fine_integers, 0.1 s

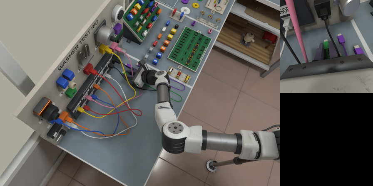R 912 38 16, 79 22 -57, 27 -96 0, 16. Camera 544 465 1095, 21 -34 -92, -72 -69 9
91174,3816,1590,-26565,-3651,-13814,1643

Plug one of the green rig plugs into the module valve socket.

91193,3831,1606,-26556,-3653,-13812,0
